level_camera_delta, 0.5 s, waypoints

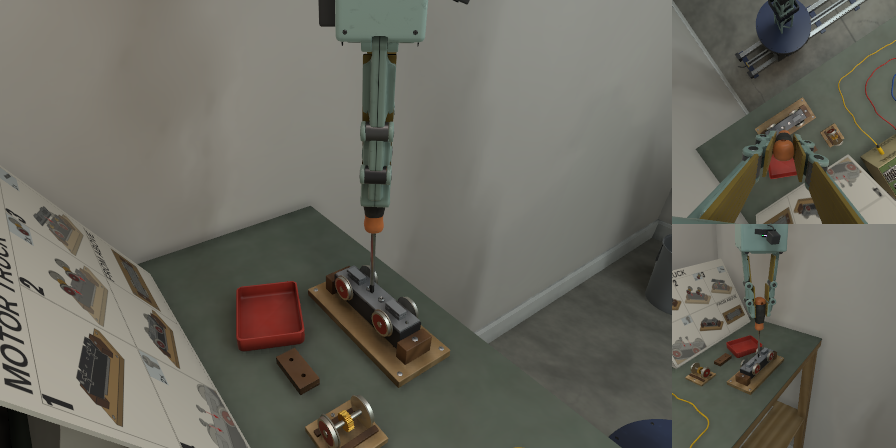R 48 250 492, 2 100 -1, -12 -1 -99, 32. Camera 477, 0 54 84, 100 0 0

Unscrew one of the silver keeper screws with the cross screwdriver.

R499501501500404501491
